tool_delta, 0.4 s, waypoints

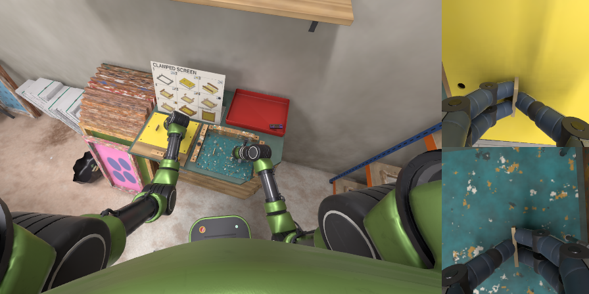R 106 832 376, 7 97 25, 96 0 -27, 0, tips 0 -8 144, 12 7 146, -12 7 146. L -238 821 529, 8 97 24, -96 1 28, 0, tips 0 7 144, 12 -8 146, -12 -8 146. Base. Head -5 62. Camera 859, 0 88 47, 100 0 0

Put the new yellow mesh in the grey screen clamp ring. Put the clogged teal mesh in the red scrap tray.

R502500492500500500500t500528482i500477487m500476487 L500500500500500500500t500472481i500524487m500524486 B500500500
